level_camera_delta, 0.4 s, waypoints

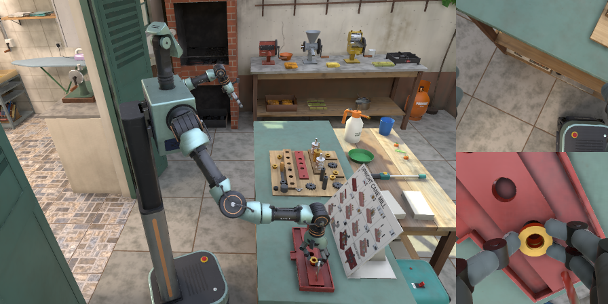R 305 1042 827, 3 100 -3, 82 -4 -56, 21, tips 0 -18 144, 12 19 146, -12 20 146. L 25 790 1858, 41 90 15, 34 0 -94, 126, tips 0 75 145, 12 -74 147, -12 -74 147. Base. Camera 1100, -2 53 85, 100 4 0

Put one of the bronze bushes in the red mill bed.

R500502499500500500485t500527487i500475489m500474487 L500500500 B500500500
